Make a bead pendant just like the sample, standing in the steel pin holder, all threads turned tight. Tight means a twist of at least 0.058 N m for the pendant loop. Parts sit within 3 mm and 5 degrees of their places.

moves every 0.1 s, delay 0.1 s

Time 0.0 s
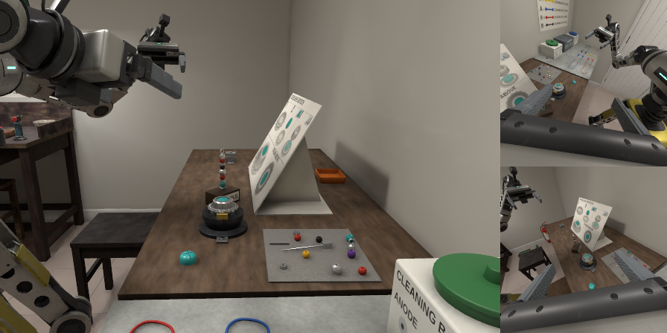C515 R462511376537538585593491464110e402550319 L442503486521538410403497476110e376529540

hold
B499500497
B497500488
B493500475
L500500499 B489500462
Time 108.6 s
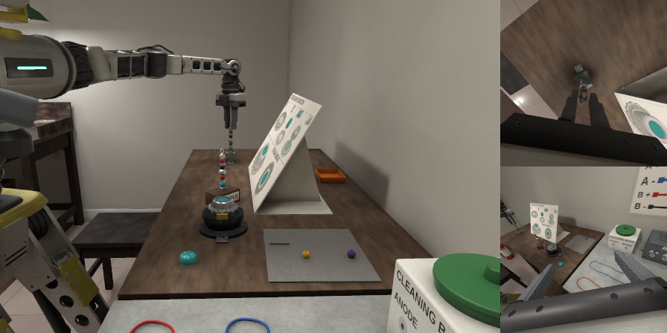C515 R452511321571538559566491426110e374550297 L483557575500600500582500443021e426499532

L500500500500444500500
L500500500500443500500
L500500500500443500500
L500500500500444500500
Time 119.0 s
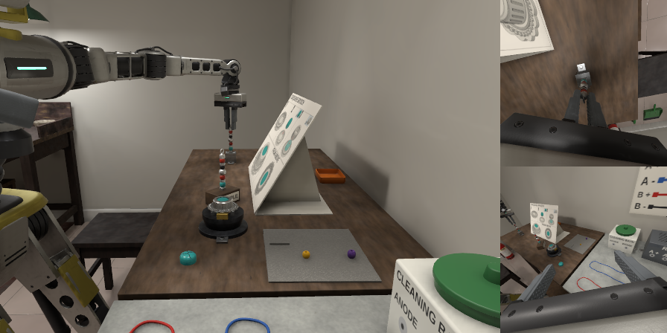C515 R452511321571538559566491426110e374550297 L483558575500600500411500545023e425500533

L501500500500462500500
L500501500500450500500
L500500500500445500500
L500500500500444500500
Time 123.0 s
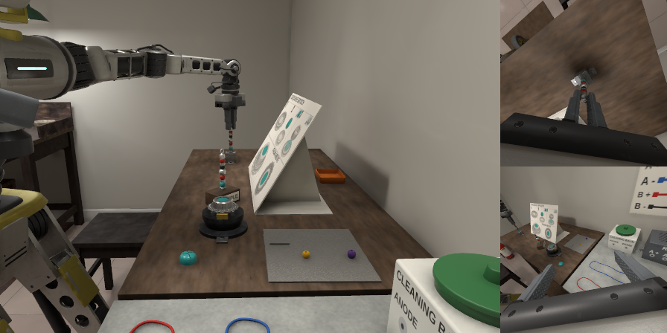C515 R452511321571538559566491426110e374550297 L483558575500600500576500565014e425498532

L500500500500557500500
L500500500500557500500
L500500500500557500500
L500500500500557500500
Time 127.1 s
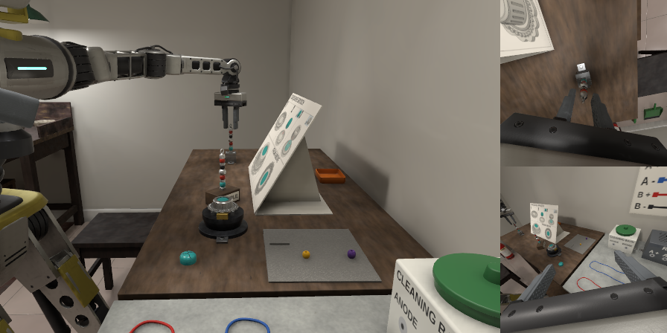C515 R452511321571538559566491426110e374550297 L483555575500600500409500542029e425499533

L494478496504464494500
L493486495505454490500
L493492493504451488500
L494494493502450487500
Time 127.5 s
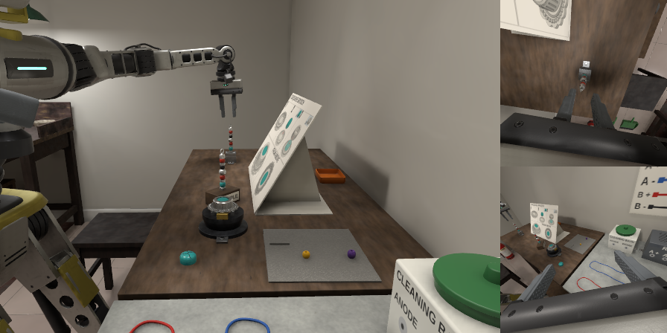C515 R452511321571538559566491426110e374550297 L481545574508599507400508498029e414499536

L494494493500450485500
L493494493498451483500
L493495493497452482500e473515500
L493495493495452481500e477515500
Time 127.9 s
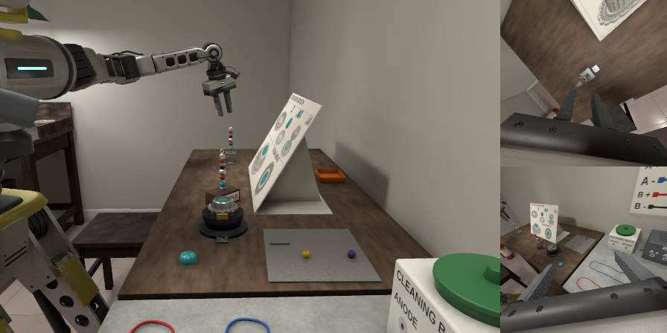C515 R452511321571538559566491426110e374550297 L478542571520596519431528433029e400504539

L493494493494452480500e479514499
L493494493493453478500e479514498
L493493493492455477500e480515497
L493494493490456476500e482515496
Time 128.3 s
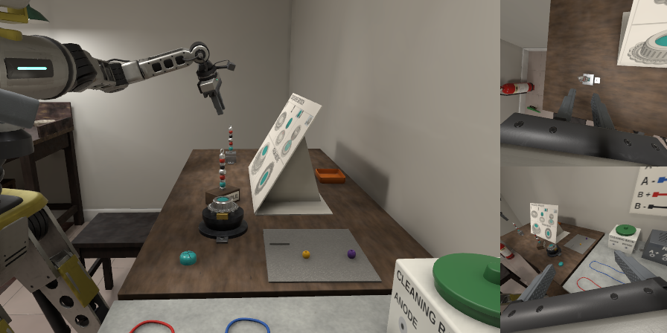C515 R452511321571538559566491426110e374550297 L475540568531590530501531405029e390511538

L493494494489459475500e482516495
L495495495491468479500e485514495
L496497497493477485500
L498499498496488492500
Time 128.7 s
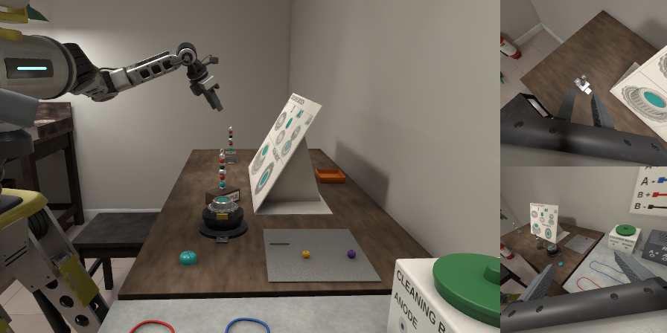C515 R452511321571538559566491426110e374550297 L472537565541582539560507421029e383518536

L499500499498496498500
hold
hold
hold
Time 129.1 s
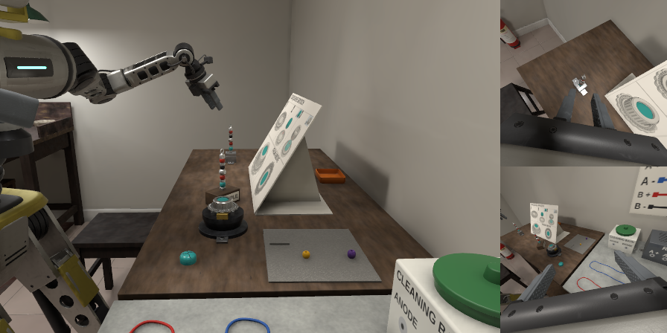C515 R452511321571538559566491426110e374550298 L472537564543581540569500428029e382519536

hold
hold
hold
hold
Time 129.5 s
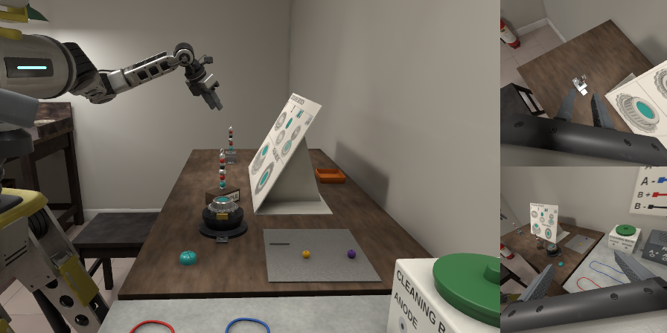C515 R452511321571538559566491426110e374550298 L472537565542581540569500428029e382518536

hold
hold
hold
hold
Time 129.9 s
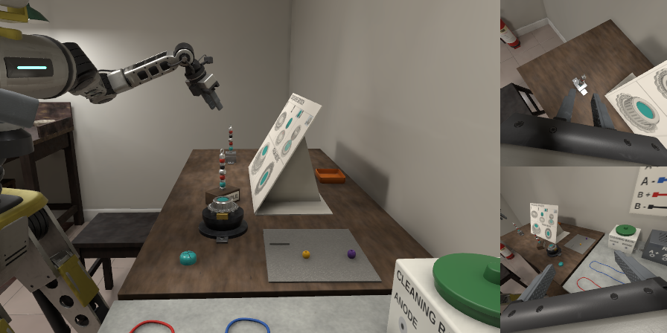C515 R452511321571538559566491426110e374550297 L472537565542581540569500428029e382518536

done
